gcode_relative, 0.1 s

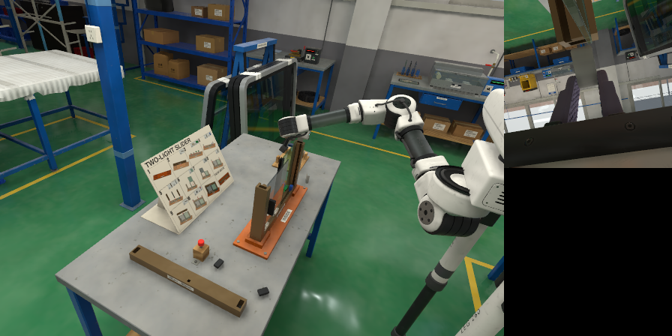R 746 -362 314, 1 -91 -42, 100 1 0, 24. Base. Camera 461 735 804, 35 -77 -53, -88 -46 9

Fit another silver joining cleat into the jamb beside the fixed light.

G91 G1 X-0.8 Y0.3 Z8.8 A0.0 B0.0 C0.0 S0.0
